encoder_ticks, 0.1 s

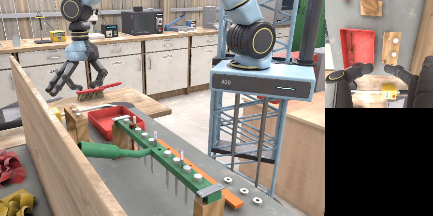R joints 42 30 -22 108 21 47 -43, 388 -525 180, 6 6 -100, 82 -57 1, 26, tips 0 -26 157, 30 122 159, 0 23 160, -30 125 157. Torso joints 523. Camera 1210 144 495, -85 -38 -36, -40 92 -1
2530,2392,1793,3277,2291,2585,1563,26,0,-26,157,30,122,159,0,23,160,-30,125,157,523

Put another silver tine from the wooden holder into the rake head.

2478,2434,1781,3230,2266,2569,1632,26,0,-26,157,30,126,156,0,23,160,-30,125,157,523
